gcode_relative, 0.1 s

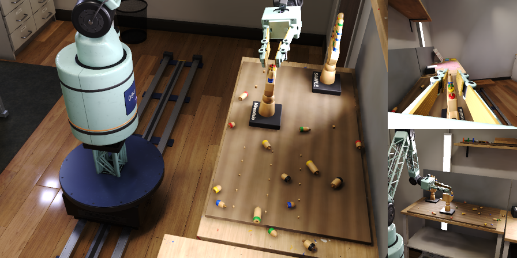R 677 -184 236, -8 -99 -12, -98 10 -18, 29. Base. Camera 689 -1370 917, -16 75 -64, 98 21 0

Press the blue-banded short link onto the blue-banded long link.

G91 G1 X-4.9 Y-8.4 Z7.1 A-1.6 B-6.1 C-3.9 S29.2
